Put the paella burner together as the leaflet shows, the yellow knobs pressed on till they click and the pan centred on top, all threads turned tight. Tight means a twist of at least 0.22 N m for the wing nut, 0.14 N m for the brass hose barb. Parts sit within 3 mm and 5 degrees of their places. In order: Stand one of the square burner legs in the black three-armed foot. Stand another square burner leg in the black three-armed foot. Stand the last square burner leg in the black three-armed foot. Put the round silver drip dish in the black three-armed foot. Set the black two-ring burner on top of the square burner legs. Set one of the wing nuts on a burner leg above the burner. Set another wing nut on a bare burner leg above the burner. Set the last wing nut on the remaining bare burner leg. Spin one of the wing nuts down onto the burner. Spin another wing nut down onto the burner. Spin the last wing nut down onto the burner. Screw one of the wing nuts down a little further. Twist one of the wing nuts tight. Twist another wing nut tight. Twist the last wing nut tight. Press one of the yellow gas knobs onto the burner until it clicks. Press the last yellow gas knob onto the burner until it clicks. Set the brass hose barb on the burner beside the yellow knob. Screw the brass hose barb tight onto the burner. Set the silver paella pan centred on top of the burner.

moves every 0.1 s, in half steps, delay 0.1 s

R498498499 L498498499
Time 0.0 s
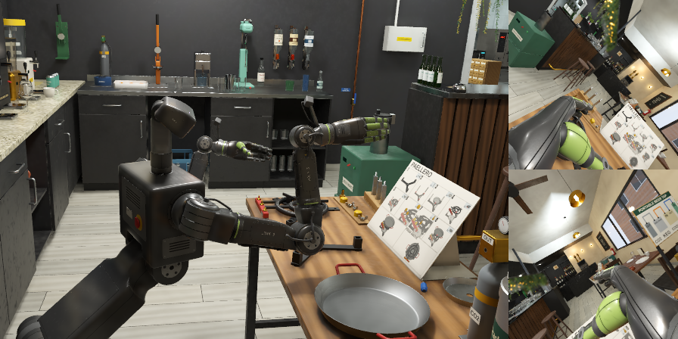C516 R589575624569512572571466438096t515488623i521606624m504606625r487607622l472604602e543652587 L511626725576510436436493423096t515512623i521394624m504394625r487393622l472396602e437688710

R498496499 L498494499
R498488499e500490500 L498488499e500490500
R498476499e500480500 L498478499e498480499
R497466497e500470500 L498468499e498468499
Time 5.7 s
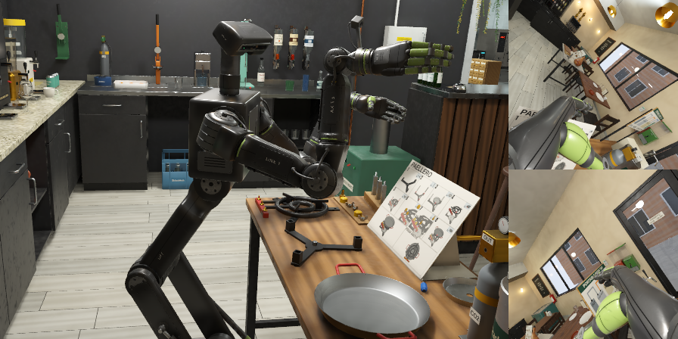C516 R603518546599512506510466407096t515488623i521606624m504606625r487607622l472604602e545596549 L615569672512510401401493487096t515512623i521394624m504394625r487393622l472396602e551632711

hold
hold
hold
R494496500
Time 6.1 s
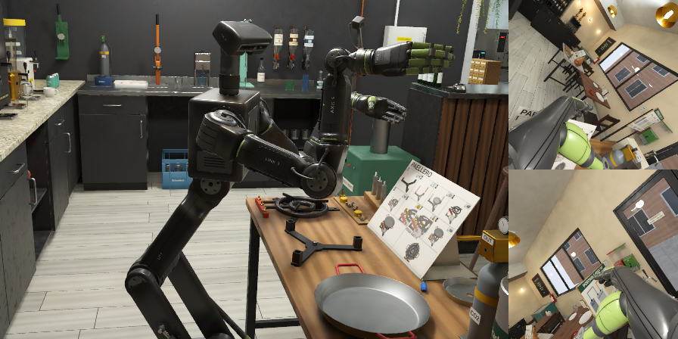C516 R604519545599513506510466406096t515488623i521606624m504606625r487607622l472604602e545596549 L616570672512510401401493487096t515512623i521394624m504394625r487393622l472396602e551632711

hold
R497498500
Lm500503500
Li498500500m500520498r500513502l500503502
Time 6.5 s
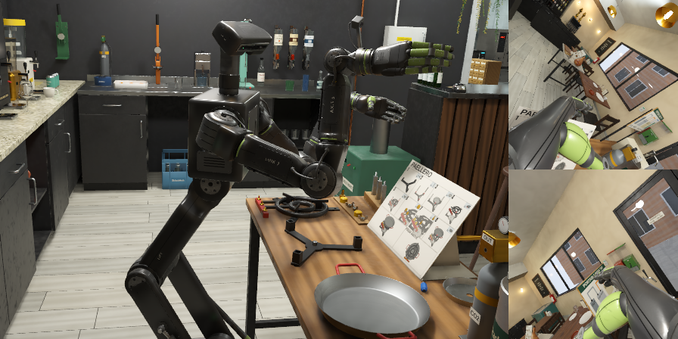C516 R604518545599513506510466407096t515488623i521606624m504606625r487607622l472604602e545596549 L615570672512510401401493487096t515512623i521394624m504394625r487393622l472396602e551632711

Li496500500m500547483r501546492l502524507
Li495500500m502555459r502561468l506556494
Lm503538455r502548450l507560465
Li498500500m502514468r502520459l504536454
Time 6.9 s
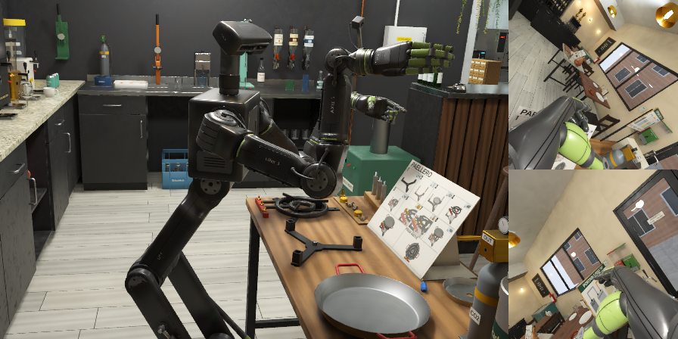C516 R604519545599513506510466407096t515488623i521606624m504606625r487607622l472604602e545596549 L615570672512510401401493487075t515512623i517395624m505450596r488451601l476441604e551632711

Ll501508468
Ll500499486
Lt500498501i500502501r500499494
L502508510508500499500t500488501i500511501
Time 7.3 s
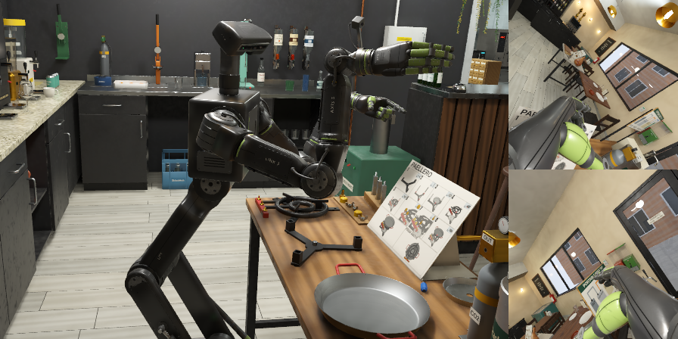C516 R604518545599513506510466407096t515488623i521606624m504606625r487607622l472604602e545596549 L615570672512510401401493487071t515512623i515395624m506456574r490460569l478461561e551632711

L506524524520502501500i500512501r500500497
L513544543536504504500t500487501i500513500
L519562561553504506500i500512500
L524574571561506505500t500494499i500513500
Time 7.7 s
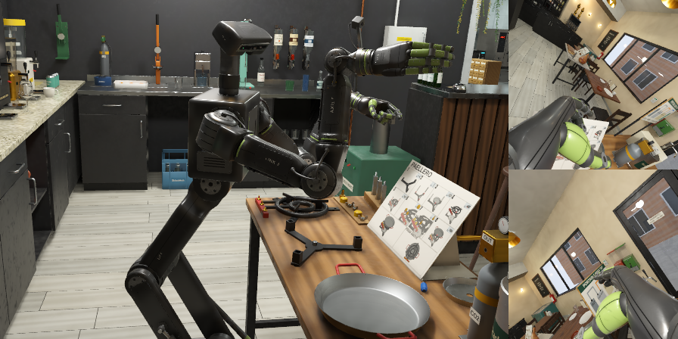C516 R604519545599513506510466406096t515488623i521606624m504606625r487607622l472604602e545596549 L618578679510530405401494487049t515498625i515410625m506456574r490460566l478461560e550630718

L524580573564506505500t500491499i500513500
L525582572566504504500t500490500i500512500
L525582569567504502500t500490500i500505500
L522580566566502497500t500490500i500505500
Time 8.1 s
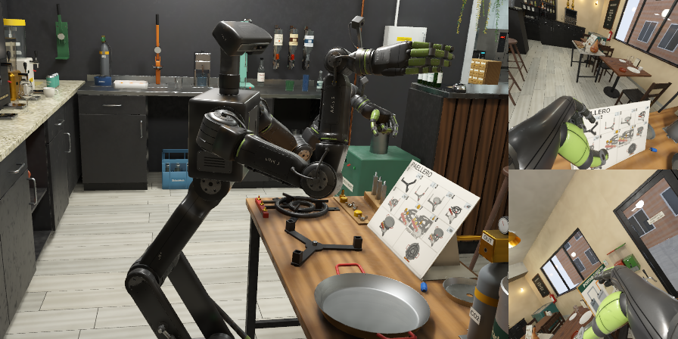C516 R604518546599513506510466407096t515488623i521606624m504606625r487607622l472604602e545596549 L624597696506570429401496488031t515488625i516426625m506456574r490460566l478461560e548622733

L522578564564500490500t500491500
L520576559564498484500t500498499i500506499r500500499l500500499
L518576558562498480500t500500499i500501500
L520580559563500485500t500495499i500505499
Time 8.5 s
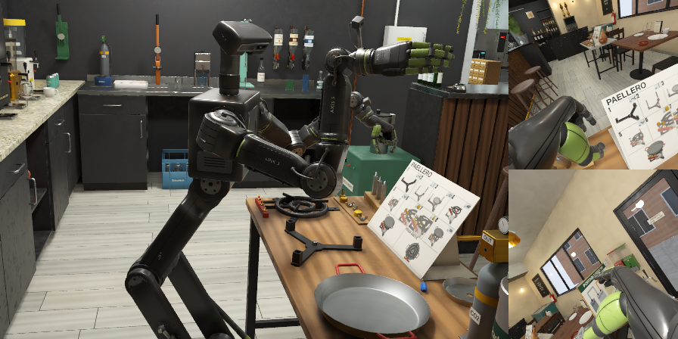C516 R604518546599513506510466407096t515488623i521606624m504606625r487607622l472604602e545596549 L629616711512594469401510490021t515480624i516431625m506456574r490460566l478461560e543620741

L523586562564500497500t501484497i501513497m500500497r500499498l501499498
L525584563562500508500t500500501i500499500m499500500r500500501l501500500
L526584562559500517500t500503501i499494501m500500501r500500501
L522568551547498519500l500500501
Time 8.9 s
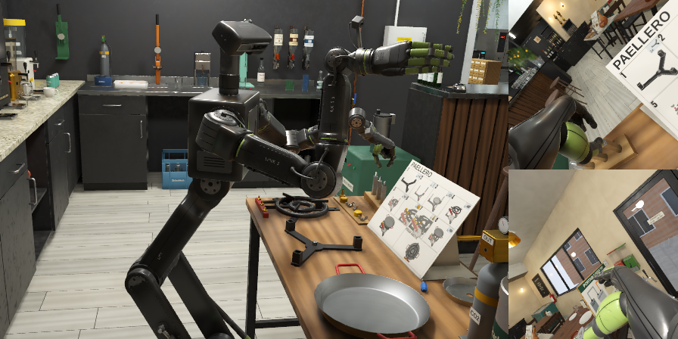C516 R604518546599513506510466407096t515488623i521606624m504606625r487607622l472604602e545596549 L635637729510598520401511497015t515475624i516433625m506456574r490460566l479461559e540619744

L515550534534498516500
L507526519519498509500
L500508506507500504500
hold
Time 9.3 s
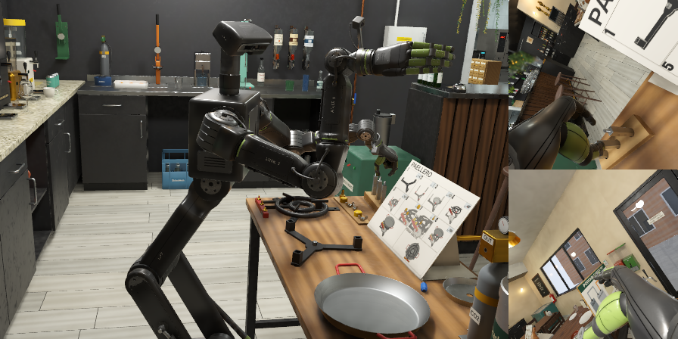C516 R604519546599513506510466407096t515488623i521606624m504606625r487607622l472604602e545596549 L638644735502593536400503497018t515477624i515430625m506456574r490460566l479461559e543619742

hold
hold
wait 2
L498494496
hold
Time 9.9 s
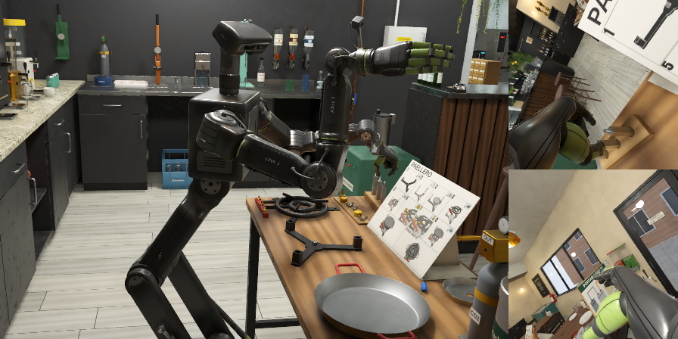C516 R604518546599513506510466407096t515488623i521606624m504606625r487607622l472604602e545596549 L638644734502593536400503497018t515477624i515430625m506456574r490460566l479461559e543619742

L497496497
hold
hold
L506518500501490498500
L511540499501482498500
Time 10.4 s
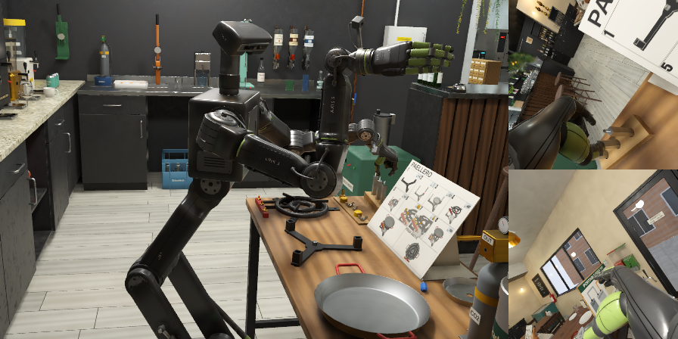C516 R604518546599513506510466407096t515488623i521606624m504606625r487607622l472604602e545596549 L638645734501593536400503494018t515477624i515430625m506456574r490460566l479461559e544619741

L509552502500486500500
L505554507500492500500
L501548508
L498534506
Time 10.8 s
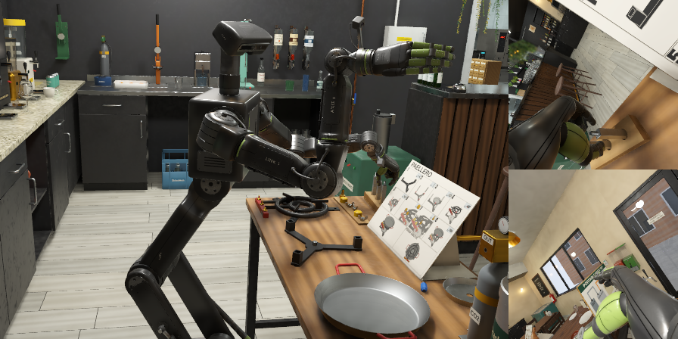C516 R604519546599513506510466407096t515488623i521606624m504606625r487607622l472604602e545596549 L640657735498593536401503487018t515477624i515430625m506456574r490460566l479461559e544623737

L496516505
L496506499
hold
Lt500495500i500504500
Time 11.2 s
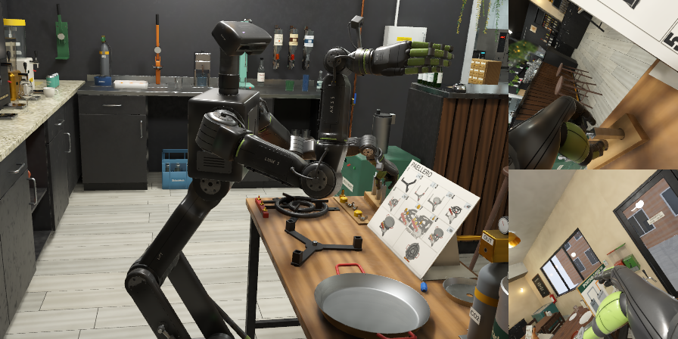C516 R604518545599512506510466406096t515488623i521606624m504606625r487607622l472604602e545596549 L640658736499593536401504487018t515477624i515430625m506456573r490460566l479461559e543623737

hold
Li500504500
Lt500496500i500504500
Li500504500
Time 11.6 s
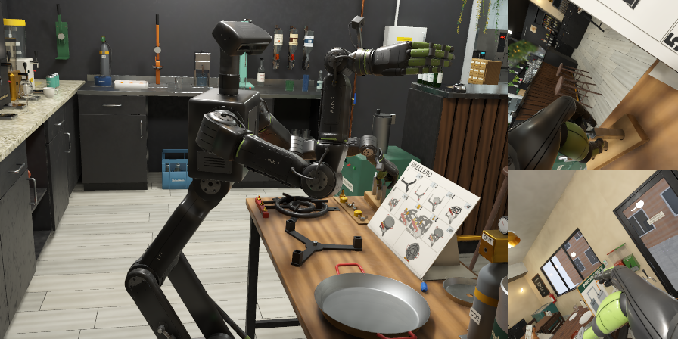C516 R604518546599513506510466407096t515488623i521606624m504606625r487607622l472604602e545596549 L640658736499593536401504487011t515471624i515434625m506457572r490460566l479461559e543623737

Lt500497500i500504500
Lt499501500i500504500
Li500504500
Lt500501500i501504500
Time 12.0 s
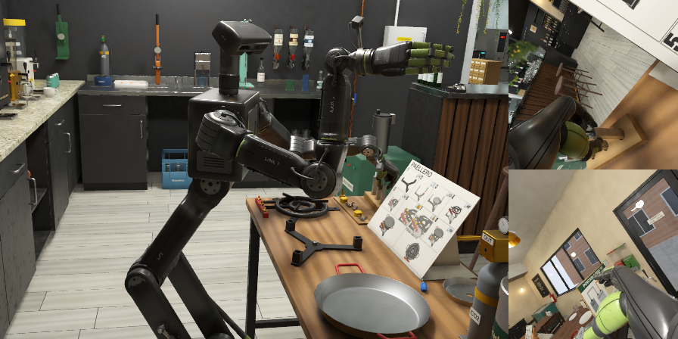C516 R604518545599513506510466406096t515488623i521606624m504606625r487607622l472604602e545596549 L640658736499593536401504487008t515471624i515439625m506457572r490460566l479461559e543623737

Li500504500
Li500504500
Lt500498500i500501500
Lt501490498i502508497m500500501r500500499l500500499
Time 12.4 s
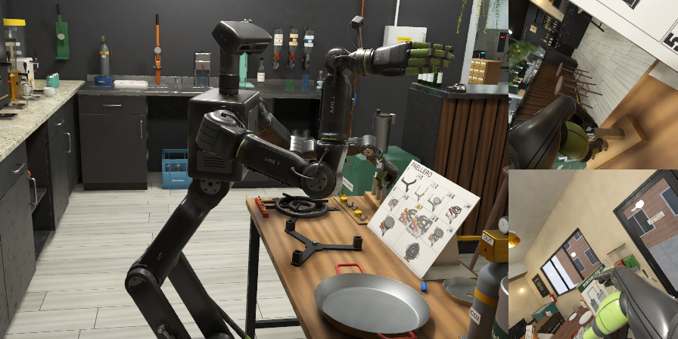C516 R604518546599513506510466407096t515488623i521606624m504606625r487607622l472604602e545596549 L640658736499593536401504487007t515472624i516442626m506457572r490460566l479461559e543623737

Lt502480494i503518492m500500498r500500497l500500497
Lt503472489i505526487m500500497l501500497
Li505524488m500500497r500500497
Lt504472489i505524488m500500497r500500497l501499498
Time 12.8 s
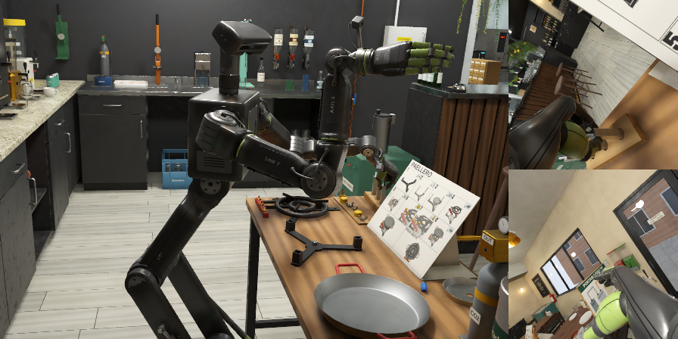C516 R604518546599513506510466407096t515488623i521606624m504606625r487607622l472604602e545596549 L640659736499593536401504487003t514469624i516444625m506456569r490460563l479461556e543623737

Lm500500497l501499498
Li505525488m500500497r500500497l500500498
Lm500500497l500500498
Lm500500497r500499497l500500498
L497500500
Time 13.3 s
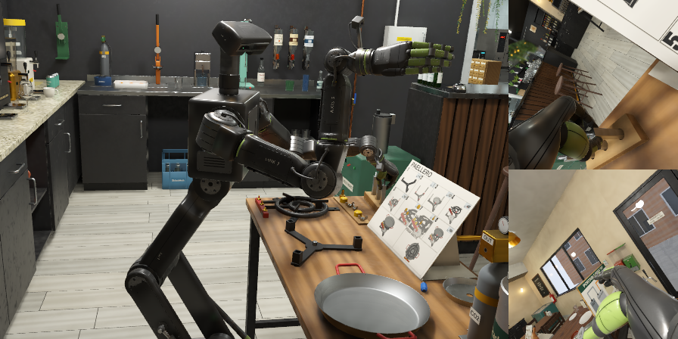C516 R604518546599513506510466407096t515488623i521606624m504606625r487607622l472604602e545596549 L640659736499593536401504487003t514468624i516444625m507456565r490460559l479460554e543624737

L497486500m500499498r500499498l500499498
L496468499
L498452499t503476491i504522490r499499498
L497446497t503485495i503515494m500500499l500499499
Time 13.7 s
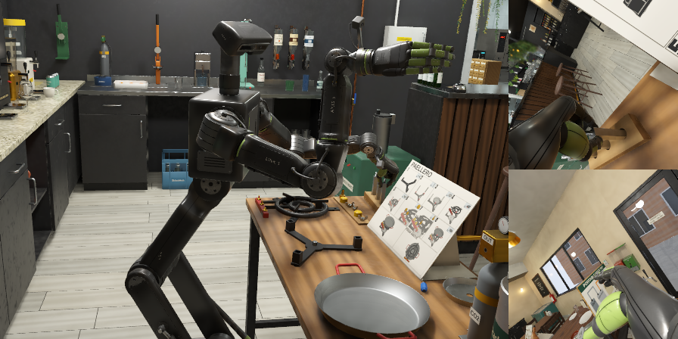C516 R604518546599513506510466407096t515488623i521606624m504606625r487607622l472604602e545596549 L640654736499593536401503487004t515468624i516444625m507455563r490459557l478459551e544622738

L492434491500504500500t503483494i503517493r500499499
L486424477501512498500t503480493i502519492r500498499
L470430445503528497500t503477492i503522490
L455440414501544496500t504474490i505524488
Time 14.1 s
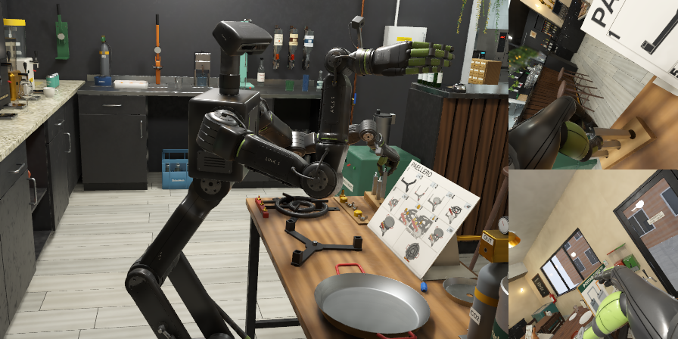C516 R604518546599513506510466407096t515488623i521606624m504606625r487607622l472604602e545596549 L638642733502593536400504494004t515469624i516443625m507455562r490457556l478458551e545619740

L444450394501554496500t504473489i505526487
L442458389502558494500
L440468382503560497500
L440476382501560498500
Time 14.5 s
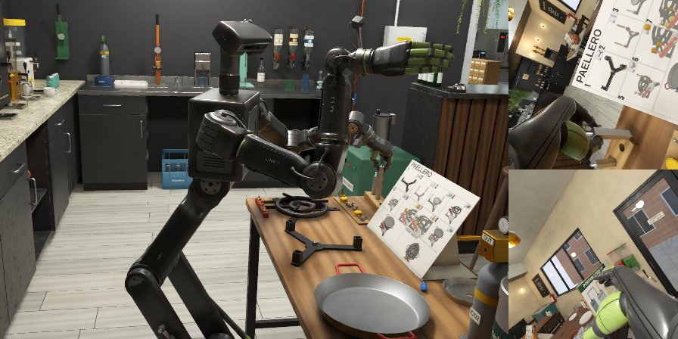C516 R604518546599513506510466407096t515488623i521606624m504606625r487607622l472604602e545596549 L626631707522592533408508538004t515468624i517444625m507455562r490457555l478458551e540620744

L440484380501562498500
L440490382500562500500
L439494381500564503500
L442496381500562503500
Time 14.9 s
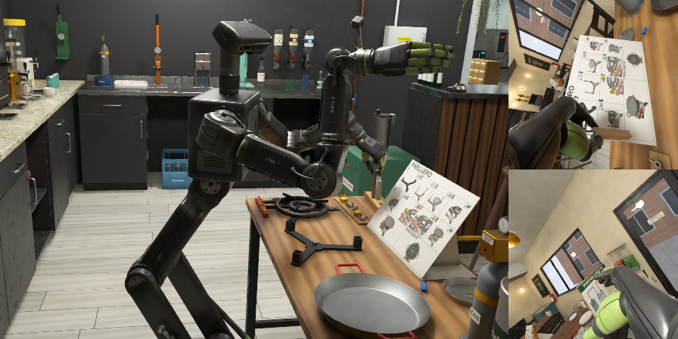C516 R604518546599513506510466407096t515488623i521606624m504606625r487607622l472604602e545596549 L616629685533591523430508571004t515468624i517444625m507455562r490457555l478458551e540620743

L442504381500562503500
L443512382502562504500
L442522384502562507500
L447530391502558507500
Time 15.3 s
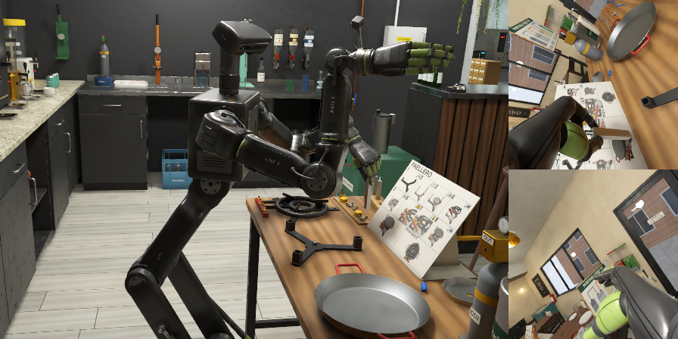C516 R604518546599513506510466407096t515488623i521606624m504606625r487607622l472604602e545596549 L604631659538592509468504595004t515468624i517444625m507455562r490457555l478458551e545622737

L458540417502544504500
L472546441500530503500
L482548469499518502500
L490542487499508502500
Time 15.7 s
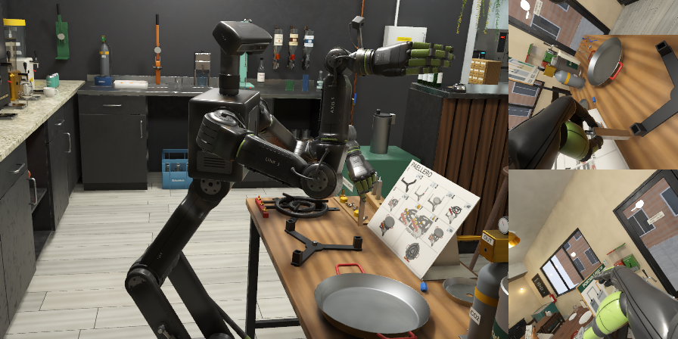C516 R604519545599513506510466406096t515488623i521606624m504606625r487607622l472604602e545596549 L596640643537593499497502600004t515468624i517444625m507455562r490457555l478458551e548626728

L497524497
L497506500
L497498500
hold
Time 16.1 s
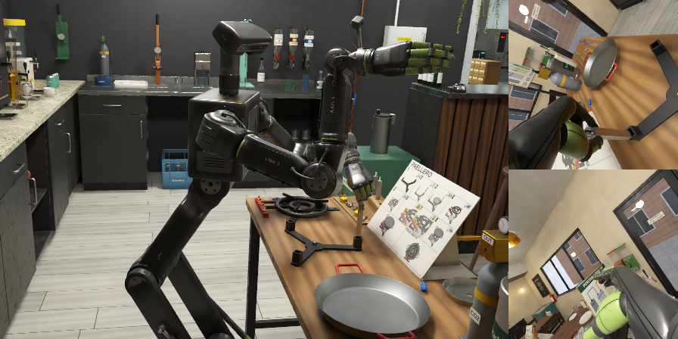C516 R604518545599513506510466406096t515488623i521606624m504606625r487607622l472604602e545596549 L595645642536593498499503600004t515468624i517444625m507455562r490457555l478458551e546628727

hold
hold
L497498503
hold
hold
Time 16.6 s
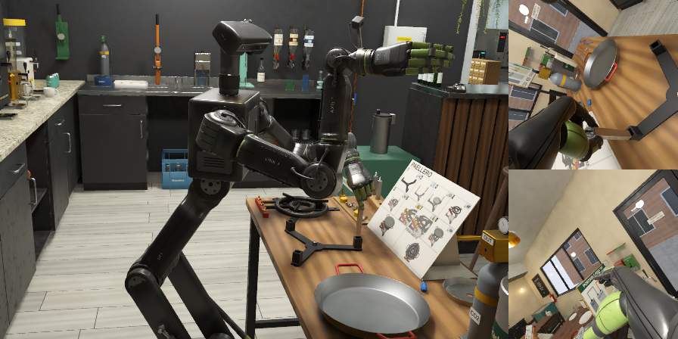C516 R604518545599513506510466406096t515488623i521606624m504606625r487607622l472604602e545596549 L595645642536593498499503600004t515468624i517444625m507455562r490457555l478458551e546628728

hold
L496502499497502497500
L493508496494502495500
L494510498
L497506500
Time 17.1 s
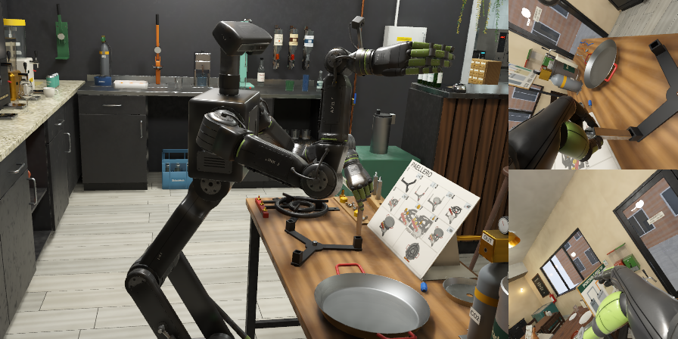C516 R604519545599513506510466406096t515488623i521606624m504606625r487607622l472604602e545596549 L594647641538592495500505600004t515468624i517444625m507455562r490457555l478458551e544630729

L500504500
hold
L497500500
L496498502t505473490i504525488
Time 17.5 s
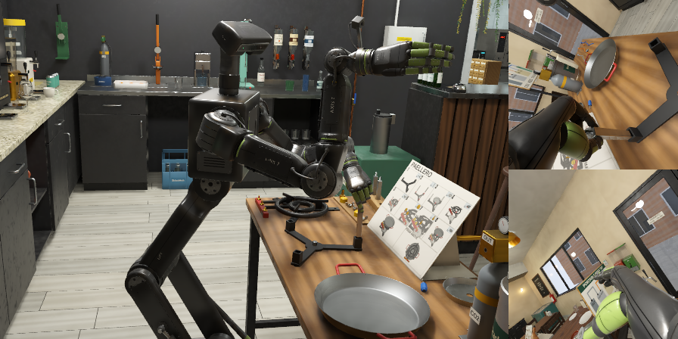C516 R604518545599513506510466406096t515488623i521606624m504606625r487607622l472604602e545596549 L595648641538592495500505600004t515468624i517444625m507455562r490457555l478458551e544630729

L495498503
L493498502
L496498499
L500500497
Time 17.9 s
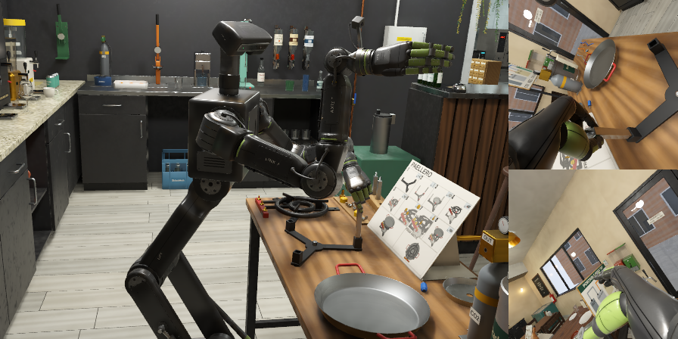C516 R604518545599513506510466406096t515488623i521606624m504606625r487607622l472604602e545596549 L594648642538592495500505600004t517468624i516443625m507455562r490457555l478458551e543630729

L501502498
L500506500
hold
hold
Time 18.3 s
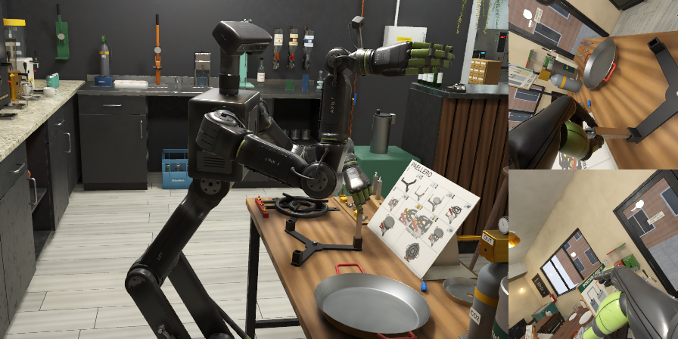C516 R604519545599513506510466406096t515488623i521606624m504606625r487607622l472604602e545596549 L595649641538592495500505600004t517468624i516443625m507455562r490457555l478458551e543630729

hold
L497508500
L497520500
L497526500
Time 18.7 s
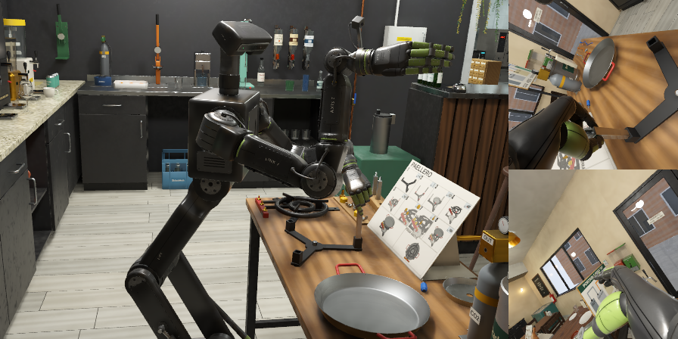C516 R604518545599513506510466406096t515488623i521606624m504606625r487607622l472604602e545596549 L594652641538592495500505600004t517468624i516443625m507455562r490457555l478458551e542631729

L499524502
L499520502
L497514500
L497506500t503474489
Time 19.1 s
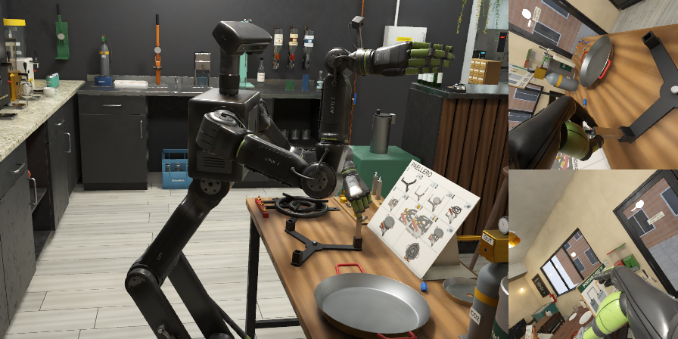C516 R604518545599513506510466406096t515488623i521606624m504606625r487607622l472604602e545596549 L595656641538592495500505600004t516468624i516443625m507455562r490457555l478458551e541632729

L497502500
hold
hold
Lt502480493i503520491
Lt501493498i501507498
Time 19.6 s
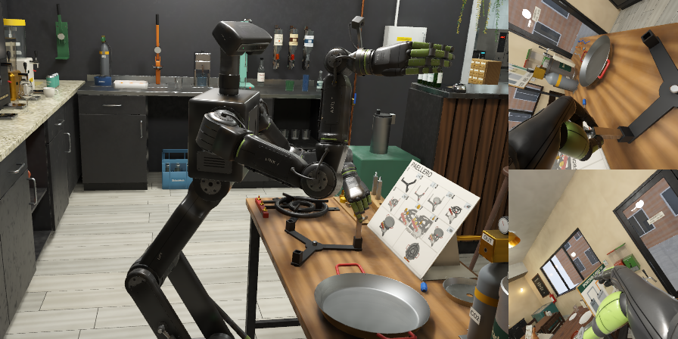C516 R604519545599513506510466406096t515488623i521606624m504606625r487607622l472604602e545596549 L595657641538592495500505600003t516468624i516443625m507455562r490457555l478458551e540632729

Lt500501500i498499500
Lt499503500i495497500
Lt500505500i498496500
Lt500509500i498489499m500500502r500502504l500502504
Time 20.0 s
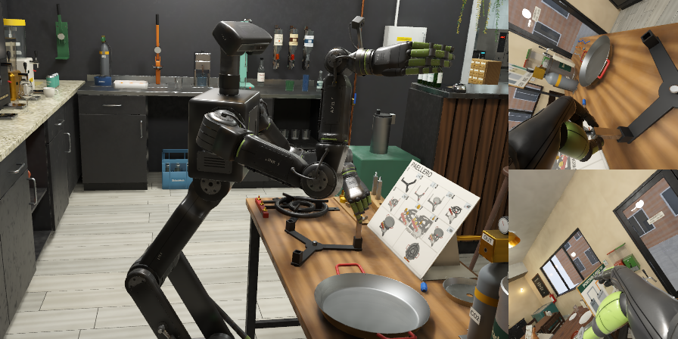C516 R604518545599513506510466406096t515488623i521606624m504606625r487607622l472604602e545596549 L594657641538592495500505600008t516470624i517440626m507455562r490457555l478458551e540633729

Lt499505500m500501507l500501503
Li499494500m500501506r500502507l501502505
L497494500m500500506r500501504
L494478500m500500506l500500502
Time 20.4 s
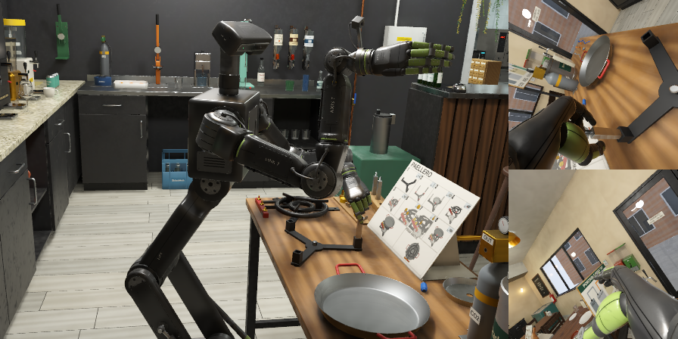C516 R604518545599513506510466406096t515488623i521606624m504606625r487607622l472604602e545596549 L595657641538592495500505600018t515476624i515430625m507456568r490459560l478460554e540632729

L490456502r500500502l500500502
L487438502r500500502l501501502
L485428503r500500502l501501503
L486436501r500500502
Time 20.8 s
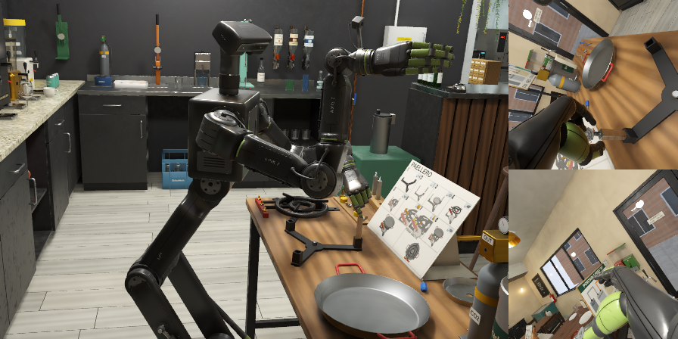C516 R604518545599513506510466406096t515488623i521606624m504606625r487607622l472604602e545596549 L593647642538592495500505600018t515476624i515430626m507456574r490459564l479461558e544629730

L489450501
L493470502
hold
hold
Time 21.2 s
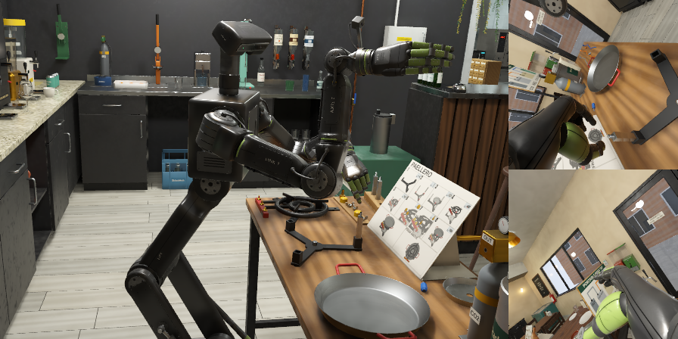C516 R604519545599513506510466406096t515488623i521606624m504606625r487607622l472604602e545596549 L591638642538592495500505600018t515476624i515430626m507456574r490459566l479461560e546627730

hold
B498503500
B491512500
B482525501
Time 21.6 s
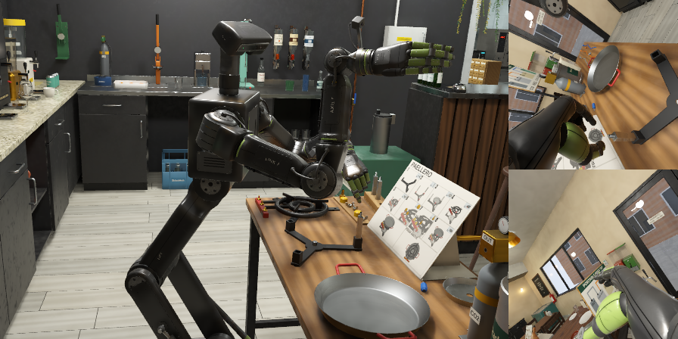C516 R604519545599513506510466406096t515488623i521606624m504606625r487607622l472604602e544596551 L591638642538592495500505600018t515476624i515430626m507456574r490459566l479461560e545627732

B474536501
B469544501
B467547501
B468545501
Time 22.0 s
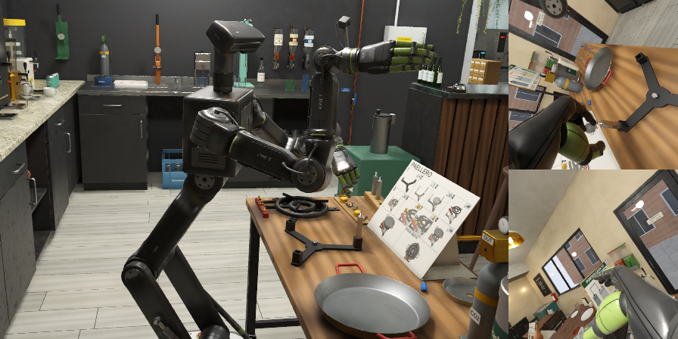C516 R596518562599512507511466407096t515488623i521606624m504606625r487607622l472604602e538595565 L583638658538592495499505600018t515476624i515430626m507456574r490459566l479461560e538627746

B473538501
L502500489500500500500 B480528501
B489515501
hold
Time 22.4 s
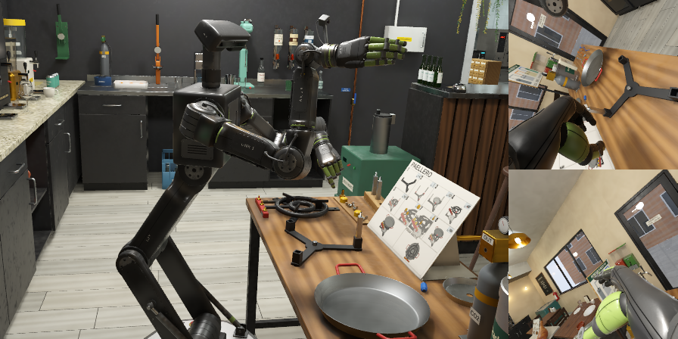C516 R588518582599512507511466407096t515488623i521606624m504606625r487607622l472604602e529596583 L574638678538592495499506600018t515476624i515430626m507456574r490459566l479461560e530627764

hold
L501498496
hold
hold
